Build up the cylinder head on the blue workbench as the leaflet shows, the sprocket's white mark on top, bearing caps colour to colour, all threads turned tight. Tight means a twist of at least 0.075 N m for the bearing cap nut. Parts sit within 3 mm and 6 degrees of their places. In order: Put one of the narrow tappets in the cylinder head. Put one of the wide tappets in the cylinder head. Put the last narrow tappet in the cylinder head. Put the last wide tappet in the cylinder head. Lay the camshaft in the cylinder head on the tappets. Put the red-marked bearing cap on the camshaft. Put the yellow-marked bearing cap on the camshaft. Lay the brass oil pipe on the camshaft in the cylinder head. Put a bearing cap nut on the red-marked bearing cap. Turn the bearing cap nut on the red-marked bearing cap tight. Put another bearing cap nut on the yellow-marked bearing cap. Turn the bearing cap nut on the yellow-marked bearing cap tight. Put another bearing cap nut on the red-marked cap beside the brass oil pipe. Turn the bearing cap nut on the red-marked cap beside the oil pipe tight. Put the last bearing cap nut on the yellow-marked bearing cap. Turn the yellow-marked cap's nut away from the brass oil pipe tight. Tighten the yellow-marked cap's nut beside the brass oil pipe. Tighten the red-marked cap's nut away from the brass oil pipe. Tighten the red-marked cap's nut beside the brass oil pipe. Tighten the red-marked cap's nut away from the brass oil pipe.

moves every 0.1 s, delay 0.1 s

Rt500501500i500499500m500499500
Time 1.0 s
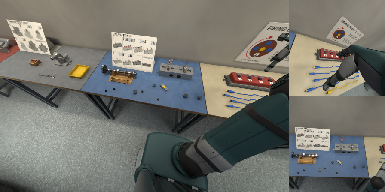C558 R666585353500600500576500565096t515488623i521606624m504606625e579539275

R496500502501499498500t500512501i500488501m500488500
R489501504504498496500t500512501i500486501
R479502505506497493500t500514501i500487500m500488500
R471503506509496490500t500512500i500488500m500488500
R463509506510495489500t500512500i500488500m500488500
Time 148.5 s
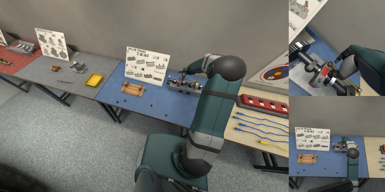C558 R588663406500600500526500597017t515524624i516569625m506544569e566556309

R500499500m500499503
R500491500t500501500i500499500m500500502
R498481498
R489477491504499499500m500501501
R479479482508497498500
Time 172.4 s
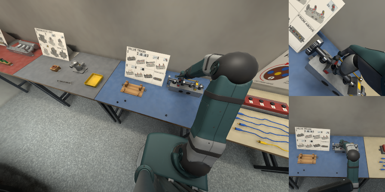C558 R579662393500600500522500597000t504537624i526556625m506544570e562549302

Rt510507499i497493498
Ri497493498
Rt510507498i497493497
Rt510508497i496492496
Rt510509497
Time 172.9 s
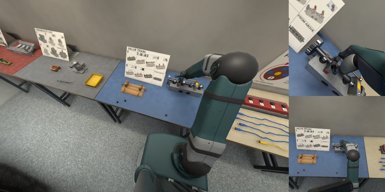C558 R579661393500600500522500597000t508537625i523555626m506544570e562549302

Rt510510496i497491496
Rt509511496i497490496
Rt508512496
hold
Rt502499500i499502500
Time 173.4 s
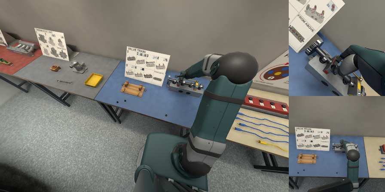C558 R579662393500600500522500597001t514535625i516557625m506544570e562549302

Rt502496500i499505500
Rt501496500
Rt496497500i503503500
Rt491501500i508500500
Rt488504500i511496500
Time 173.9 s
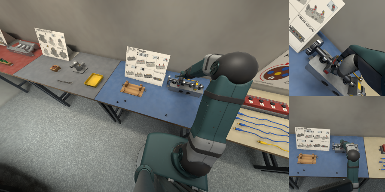C558 R579662393500600500522500597007t516531625i516562625m506544570e562549302

Rt491506500i508494500
Rt498507499i503493499
Rt505510499i497491498
Rt509512498i495489497
Rt510507499i496493498
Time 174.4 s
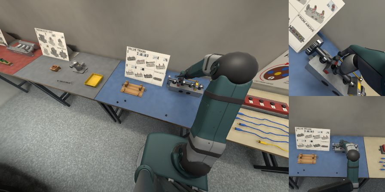C558 R579662393500600500522500597000t506538624i526554625m506544570e562549302

hold
Rt510507498i497493497
Ri496493496
R500501500t509509497i496492496
Rt509510496
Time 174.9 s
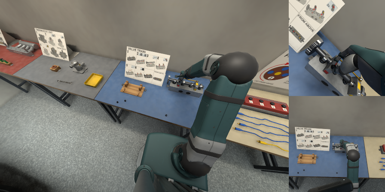C558 R579662393500600500522500597000t509537625i522555625m506544570e562549302

Rt509511496i497491496
Rt509512496i498490496
hold
Rt503500499i499501500
Rt502497499i499504500
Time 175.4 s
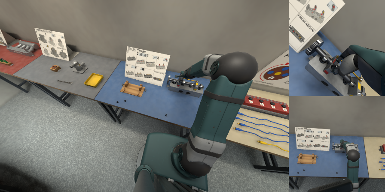C558 R579662393500600500522500597001t515535625i516558625m506544570e562549302

Rt502496499i499505500
Rt499497500i502503500
Rt493499500i506501500
Rt489503500i510497500
Rt489505500i510495500
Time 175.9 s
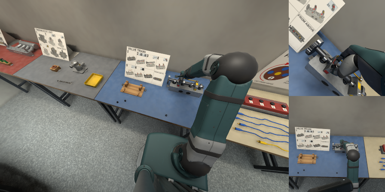C558 R579662393500600500522500597007t514531624i518562625m506544570e562549302

Rt494507500i505494500
Rt502509500i499492499
Rt508511499i495489497
Rt509511498i495489496
Rt510507499i497493498
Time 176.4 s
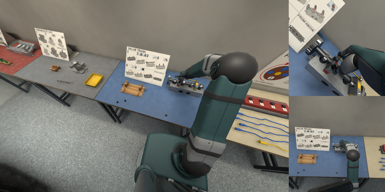C558 R579662393500600500522500597000t506539624i525554625m506544570e562549302

Ri497494497
Rt510507498i496493497
Rt510508497
Rt510509496i496492496
Ri497491496
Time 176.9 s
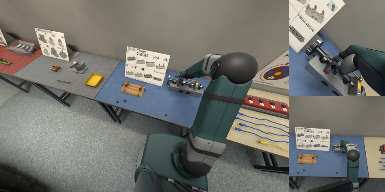C558 R579662393500600500522500597000t509537625i521556625m506544570e562549302

Rt509511496i497490496
Rt508512496
hold
Rt503498500i500503500
Rt502496500i499505500
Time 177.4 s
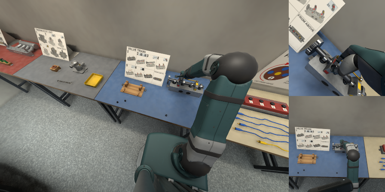C558 R579662393500600500522500597001t515535625i516558625m506544570e562549302

Rt500496500i500505500
Rt495498500i504502500
Rt490501500i509499500
Rt489505500i511496500
Rt492506500i507494500
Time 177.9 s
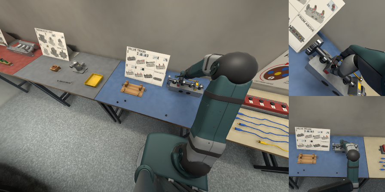C558 R579662393500600500522500597007t511531625i520562625m506544570e562549302

Rt499508499i501493499
Rt506510498i496490497
Rt509511498i495489497
Rt510507499i496493498
hold
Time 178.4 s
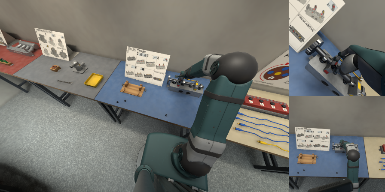C558 R579662393500600500522500597000t506539624i524554625m506544570e562549302

Rt510507498i497493497
Ri497493496
Rt510509497i497492496
Rt510510496i497491496
Rt509511496i497490496
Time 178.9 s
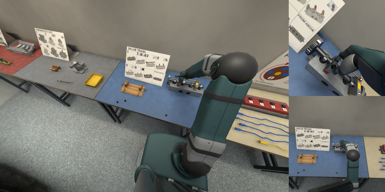C558 R579662393500600500522500597000t510536625i521556625m506544570e562549302

Rt508512496
hold
Rt503499500i499502500
Rt503496499i499505500
Ri499505500
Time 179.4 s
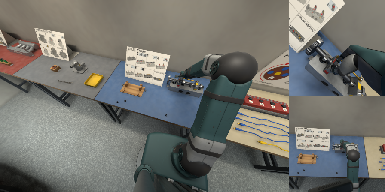C558 R579662393500600500522500597002t515534625i516558625m506544570e562549302

Rt497497500i502503500
Rt491500500i507500500
Rt488504500i510497500
Rt490506500i510495500
Rt497507500i504494500
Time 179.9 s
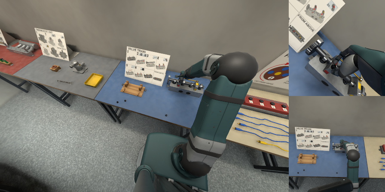C558 R579662393500600500522500597006t508532624i522561625m506544570e562549302

Rt504509499i498491498
Rt509511499i495488497
Rt510508499i495492497
hold
Rt510507498
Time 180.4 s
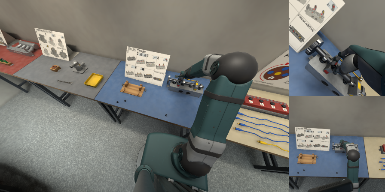C558 R579662393500600500522500597000t507539625i524554625m506544570e562549302

Ri497493497
Rt510509497i497492497
Rt509510496
Rt509511496i497490496
hold
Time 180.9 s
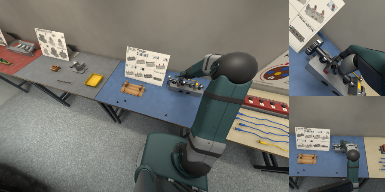C558 R579662393500600500522500597000t511536625i520557625m506544570e562549302

Rt508512496
Rt504500500i499501500
Rt503498500i499504500
Rt502496500i499505500
Rt499497499i500504499
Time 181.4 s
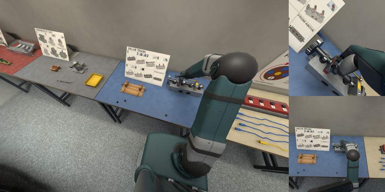C558 R579662393500600500522500597003t516534625i516560626m506544570e562549302

Rt494499500i505501500
Rt489502500i509498500
Rt488505500i510495500
Rt493506500i506494500
Rt501508499i500492499
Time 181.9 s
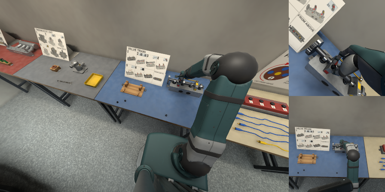C558 R579662393500600500522500597004t506533625i525560625m506544570e562549302

Rt508511498i496489497
Rt510511498i495489497
Rt510507499i496493498
R500500500
Rt510507498i497493497
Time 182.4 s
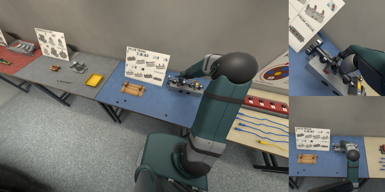C558 R579662393500600500522500597000t507539624i524554625m506544570e562549302

Rt510509497i497492496
Ri497492496
Rt509510496i496491496
Rt509511496
hold
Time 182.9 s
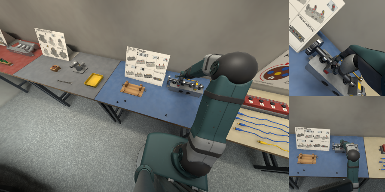C558 R579662393500600500522500597000t511536625i520557625m506544570e562549302

Rt507513496
Rt503499500i499502500
Rt503496500i499505500
Rt502496500
Rt497497500i503503500
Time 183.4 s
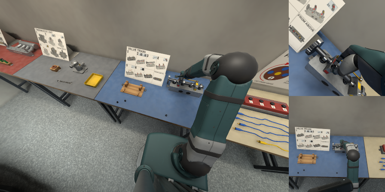C558 R579662393500600500522500597004t516533625i516560626m506544570e562549302

Rt491500500i508500500
Rt488504500i511496500
Rt491506499i508494499
Rt497508499i502493499
Rt505510499i497491498
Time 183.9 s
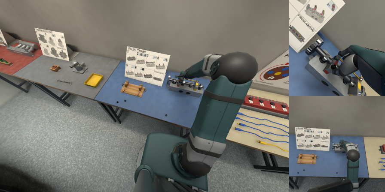C558 R579662393500600500522500597002t505534625i527559625m506544570e562549302

Rt509511498i495489497
Rt510507499i496492498
Ri496493498
Rt509507498
Rt509508497i496493496
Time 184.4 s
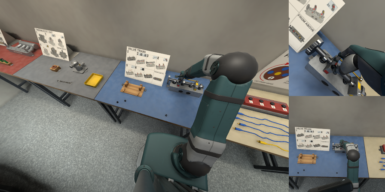C558 R579662393500600500522500597000t508538625i524555625m506544570e562549302

Rt510509497i497492496
Rt510510497i497491496
Rt509511496i497490496
Rt508512496
hold
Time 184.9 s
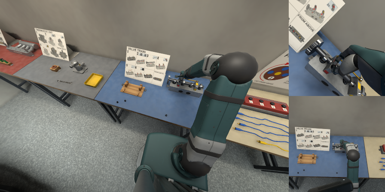C558 R579662393500600500522500597000t512535625i518557625m506544570e562549302

Rt503500500i499501500
Rt502497500i499504500
Rt502496500i499505500
Rt499497500i502503500
Rt493499500i506501500
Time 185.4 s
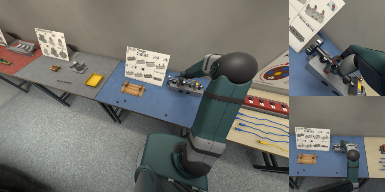C558 R579662393500600500522500597005t516532625i515561625m506544570e562549302

Rt489503500i510497500
Rt489505500i510495500
Rt494507499i505494499
Rt502509499i499492498
Rt508511498i495489497
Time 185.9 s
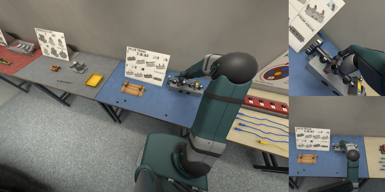C558 R579662393500600500522500597001t504535625i527558625m506544570e562549302

Rt509511498i495489497
Rt510506499i497493498
Rt510506499i497493498
Rt510507498i496493497
Rt510508497
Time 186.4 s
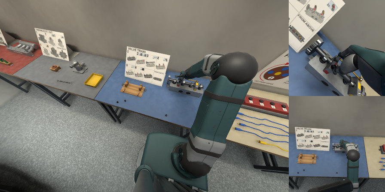C558 R579662393500600500522500597000t508538625i524554625m506544570e562549302

R500501500t510509497i497492496
Rt510511496i497491496
hold
Rt508512496
hold
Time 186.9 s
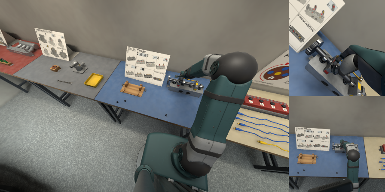C558 R579662393500600500522500597001t513535625i518557625m506544570e562549302

Rt503498500i498503500
Rt503495500i498506500
Rt501496500i499505500
Rt495498500i504502500
Rt490502500i509499500
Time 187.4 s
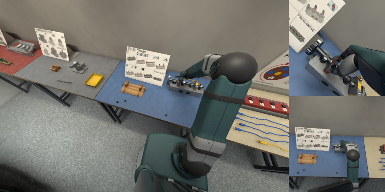C558 R579662393500600500522500597007t516531625i515562625m506544570e562549302

Rt488505500i511496500
Rt492506499i507494499
Rt499508499i501492499
Rt506510499i496490498
Rt510511498i495489497
